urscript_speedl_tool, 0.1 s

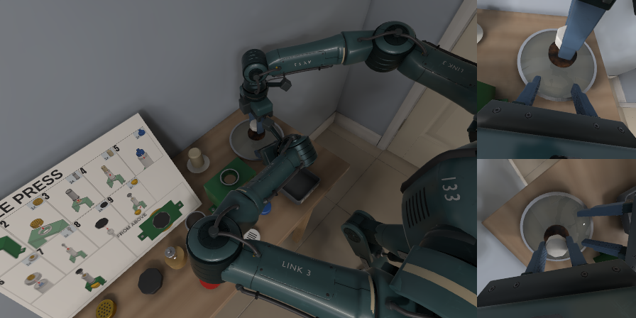R 9 594 536, 0 100 1, 44 1 -90, 38. L 40 639 476, -32 73 61, 88 -1 47, 60. Base. Camera 1446, -6 82 57, 100 8 0

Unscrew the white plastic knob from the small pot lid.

speedl(in_tool([-0.009, -0.002, -0.001, 0.02, 0.07, -2.13]), a=5) # right
rq_move(254) # right
speedl(in_tool([0.000, 0.000, 0.000, 0.00, 0.00, 0.00]), a=5) # left
rq_move(115) # left
set_base([0.000, 0.000, 0.00])
